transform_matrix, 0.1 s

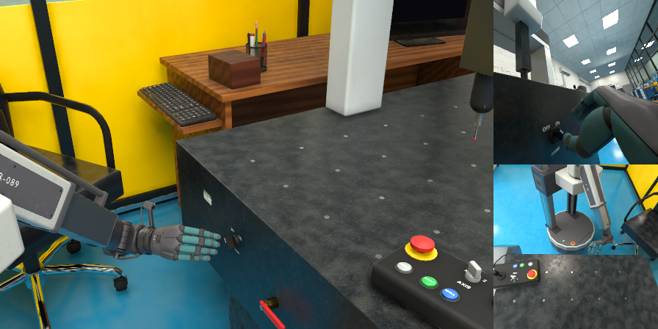R 495 -271 598, 36 -90 -26, -65 -44 63, 34, tips 15 23 122, 21 71 123, 4 72 123, -12 72 120, -28 74 108. Camera -359 -594 1250, 86 24 -45, 26 -96 -1
matrix: 0.676 -0.645 0.356 0.495 0.056 -0.437 -0.898 -0.271 0.735 0.627 -0.259 0.598; gripper: 0.034; thumb: 0.015 0.023 0.122; index: 0.021 0.071 0.123; middle: 0.004 0.072 0.123; ring: -0.012 0.072 0.120; little: -0.028 0.074 0.108

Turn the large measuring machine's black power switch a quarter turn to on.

matrix: 0.676 -0.644 0.358 0.495 0.055 -0.440 -0.896 -0.271 0.734 0.626 -0.262 0.597
